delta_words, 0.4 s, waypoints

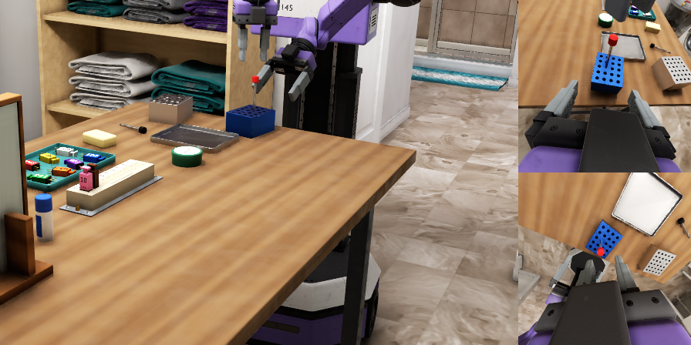R 2 342 1765, -1 100 1, -98 0 -19, 38. L 59 438 1833, -47 57 -68, -83 0 56, 94. Camera 524, 2 33 94, 100 -5 0

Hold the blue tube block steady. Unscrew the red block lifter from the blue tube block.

R right 10 down 5 near 4 ccw 1 close 3 L left 8 down 7 away 3 tipnear 2 cw 1 tipleft 1
